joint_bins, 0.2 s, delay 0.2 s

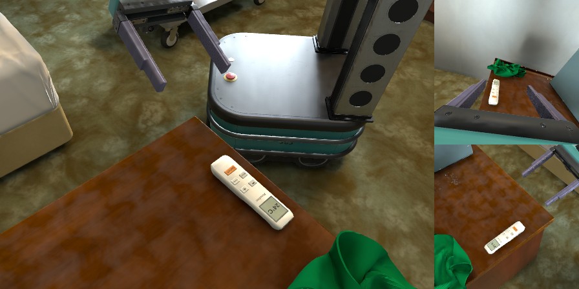R joints -44 72 36 72 -77 64, 280 569 194, -56 75 -36, 74 64 19, 116. Torso joints 462. Camera 231 1012 561, 1 -63 -78, -100 -5 3

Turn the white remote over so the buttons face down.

121 123 140 113 133 140 207 128
